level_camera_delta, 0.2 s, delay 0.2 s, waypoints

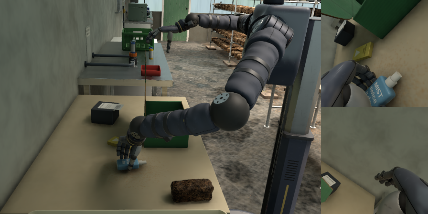R -3 252 1536, -41 91 -10, -90 -42 -8, 96, tips 15 -12 123, 21 106 124, 4 106 125, -13 107 122, -28 104 102. L -93 580 928, -23 97 -1, 16 2 -99, 44, tips 15 -16 124, 21 -74 126, 4 -74 125, -12 -74 122, -27 -71 109. Base. Camera 1406, 1 36 93, 100 -4 0

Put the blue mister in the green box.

R500500501500501500500t500500500 L550460500500500500485t501485498i500511498m500505499r500502499l500501500 B500500500
